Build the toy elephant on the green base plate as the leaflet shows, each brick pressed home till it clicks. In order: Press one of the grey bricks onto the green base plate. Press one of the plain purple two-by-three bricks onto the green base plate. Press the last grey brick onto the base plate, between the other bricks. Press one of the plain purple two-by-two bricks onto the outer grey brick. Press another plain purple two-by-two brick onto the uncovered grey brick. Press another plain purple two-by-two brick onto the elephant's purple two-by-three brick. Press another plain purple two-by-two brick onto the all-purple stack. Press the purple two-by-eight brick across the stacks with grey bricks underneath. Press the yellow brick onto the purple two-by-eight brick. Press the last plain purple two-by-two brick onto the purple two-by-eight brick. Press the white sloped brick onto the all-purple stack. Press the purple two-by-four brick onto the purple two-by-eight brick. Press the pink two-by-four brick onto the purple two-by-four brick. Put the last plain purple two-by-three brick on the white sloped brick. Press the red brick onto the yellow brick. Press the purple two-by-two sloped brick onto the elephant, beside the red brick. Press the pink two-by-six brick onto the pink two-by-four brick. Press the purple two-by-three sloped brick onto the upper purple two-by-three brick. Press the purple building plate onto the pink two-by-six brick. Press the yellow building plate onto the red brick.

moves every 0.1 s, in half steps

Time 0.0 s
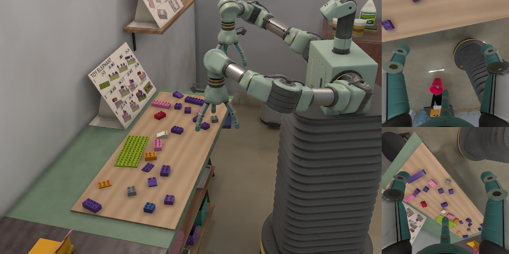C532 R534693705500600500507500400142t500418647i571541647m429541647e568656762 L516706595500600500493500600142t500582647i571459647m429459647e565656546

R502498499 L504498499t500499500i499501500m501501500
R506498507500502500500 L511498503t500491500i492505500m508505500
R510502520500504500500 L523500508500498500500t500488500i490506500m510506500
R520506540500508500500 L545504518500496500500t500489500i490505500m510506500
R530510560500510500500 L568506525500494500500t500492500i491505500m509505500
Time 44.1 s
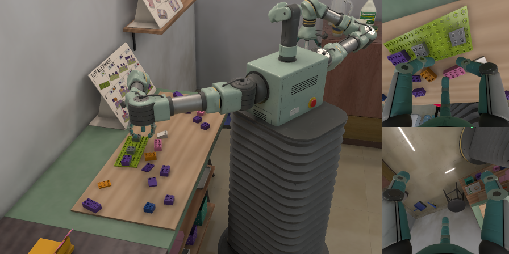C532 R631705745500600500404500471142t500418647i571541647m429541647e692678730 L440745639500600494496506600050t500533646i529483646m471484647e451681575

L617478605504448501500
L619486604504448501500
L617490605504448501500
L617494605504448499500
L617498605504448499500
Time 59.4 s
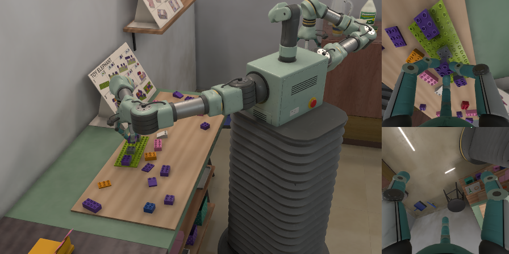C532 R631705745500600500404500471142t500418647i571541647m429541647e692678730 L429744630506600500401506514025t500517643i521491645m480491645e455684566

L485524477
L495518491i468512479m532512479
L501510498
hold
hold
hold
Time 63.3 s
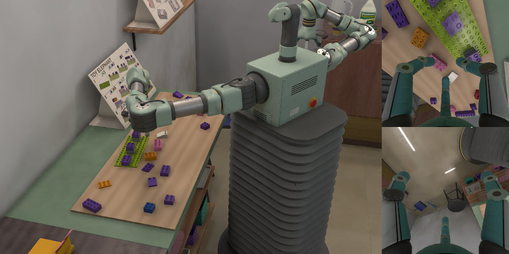C532 R631705745500600500404500471142t500418647i571541647m429541647e692678730 L447739640505600499404505529049t500533646i528484646m472484646e453685571

L637492582501528502500
L637496582501528502500
L635500581502528501500e479508625
L635506581502528501500e488512641
L635510581502528501500
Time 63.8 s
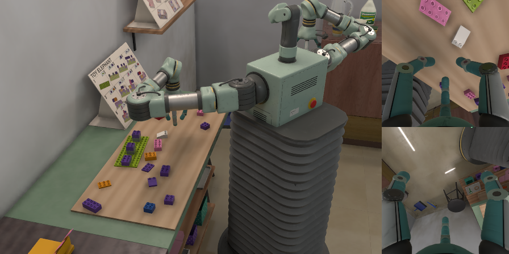C532 R631705745500600500404500471142t500418647i571541647m429541647e691679731 L477739659502600498413502549049t500533646i528484646m472484646e448687596

L633512581502526501500
L620520573502524501500
L601524559502520501500
L575526542502516501500
L550526527502510499500
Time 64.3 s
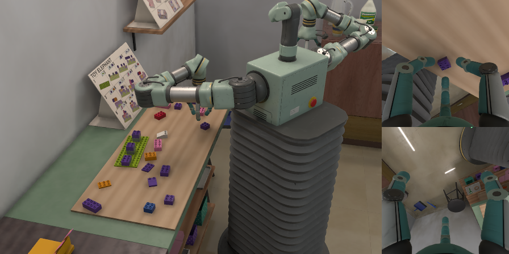C532 R631705745500600500404500471142t500418647i571541647m429541647e692678730 L503744674500600499423500564049t500533646i528484646m472484646e452692627

L525524513502506499500
L509518503
L501510498
L499504496
hold
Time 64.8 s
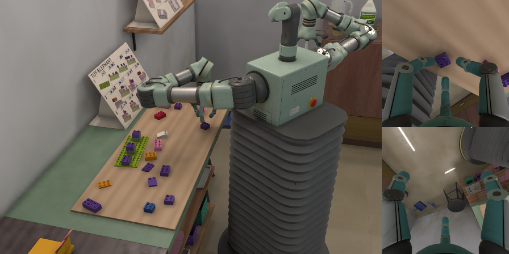C532 R631705745500600500404500471142t500418647i571541647m429541647e692678730 L506748676500600500425500566049t500533646i528484646m472484646e453695631

hold
hold
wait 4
L499516496500502500500
L499532496500504500500
L499542496
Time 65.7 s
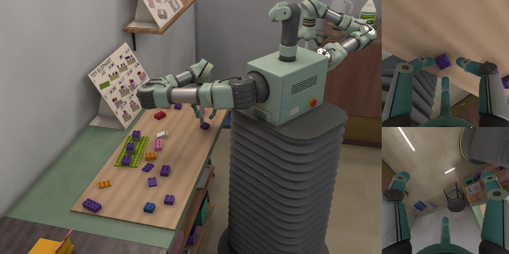C532 R631705745500600500404500471142t500418647i571541647m429541647e692678730 L506751676500600500425500566049t500533646i528484646m472484646e453697630

L499538498
L501526498
L501512498
hold
hold
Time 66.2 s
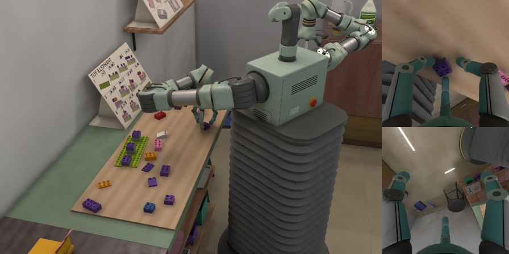C532 R631705745500600500404500471142t500418647i571541647m429541647e692678730 L506756676500600500426500567049t500533646i528484646m472484646e454700629

Lt500496500i497502500m503502500
L499500496t500488500i490505500m510506500
Li490505500
Lt500488500i490506500m510506500
Lt500500499i498501499m502501499
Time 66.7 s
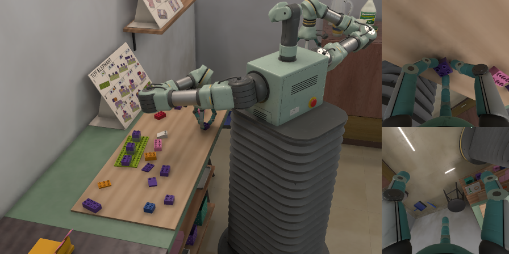C532 R631705745500600500404500471142t500418647i571541647m429541647e692678730 L506756676500600500426500567031t500521647i522488647m478488647e454700629

Lt500498498i493504496m508504496
Lt500494496i486507492m514507492
Lt500490494i482509490m518509490
hold
Lt500493496
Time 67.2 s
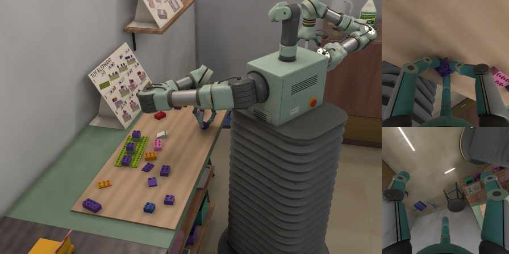C532 R631705745500600500404500471142t500418647i571541647m429541647e692678730 L506757676500600500426500567026t500518643i521491645m479491645e454700629

Li483506492m517506492
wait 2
L499482496t500486494i475511486m525511486
L493466492t500482491i470513481m530513481
L472454475500494500500t500482490i469514480m531514480
L444454454500488500500
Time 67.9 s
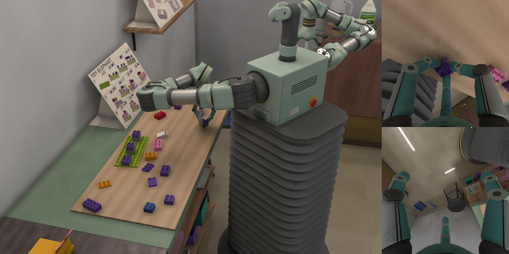C532 R631705745500600500404500471142t500418647i571541647m429541647e692678730 L504752675500600500425500566025t500517643i521491645m479491645e453697627

L414456430499482498500
L394460413499478496500t500484491
L383466403497476497500
L383472402498476499500
L383476402498476499500
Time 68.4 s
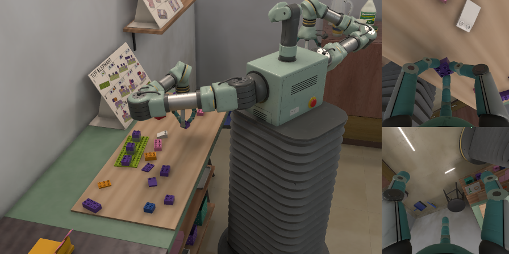C532 R631705745500600500404500471142t500418647i571541647m429541647e692678730 L482744657502600499415502553025t500517643i521491645m479491645e448689595

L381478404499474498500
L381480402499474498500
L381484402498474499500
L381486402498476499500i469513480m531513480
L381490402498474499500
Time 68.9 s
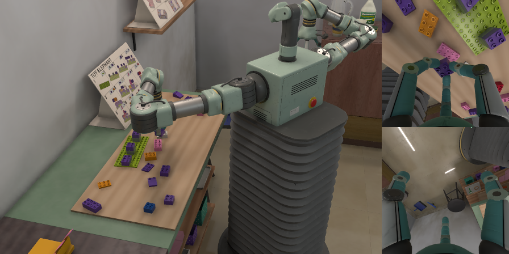C532 R631705745500600500404500471142t500418647i571541647m429541647e692678730 L455740635504600499407505536025t500516643i521491645m479491645e455684566

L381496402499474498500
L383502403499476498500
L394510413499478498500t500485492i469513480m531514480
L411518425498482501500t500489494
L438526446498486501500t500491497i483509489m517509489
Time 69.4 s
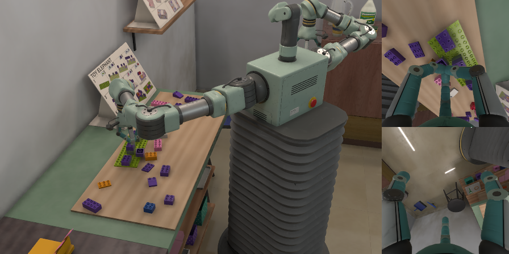C532 R631705745500600500404500471142t500418647i571541647m429541647e692678730 L430742615507600499402507518000t500506638i506497638m494497638e461683554

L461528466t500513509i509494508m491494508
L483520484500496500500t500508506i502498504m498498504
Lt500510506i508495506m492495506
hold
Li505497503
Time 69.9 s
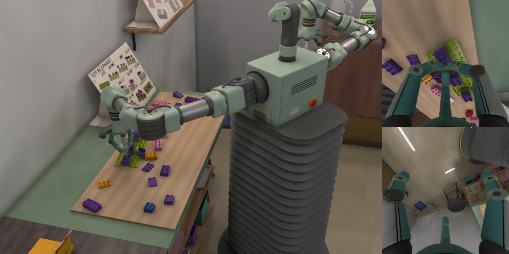C532 R631705745500600500404500471142t500418647i571541647m429541647e692678730 L425746611507600499401507514014t500516646i513493645m488493645e461683554

L502492499t500505500i506496501m494497501
L502480499t500513500i511493500m488493500
L504468499502492499500t500514500i512493500m487493500
L511468501508474498500
L520474502513454496500
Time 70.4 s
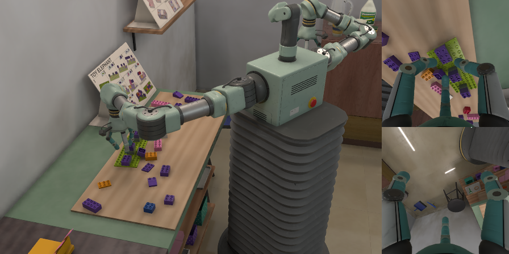C532 R631705745500600500404500471142t500418647i571541647m429541647e692678730 L425742611507600501401507509043t500530646i525486646m474486646e461682553

L527482507520438496500
L531490507525426499500
L534494509527422500500
L536498508526420505500
L536502510525418507500
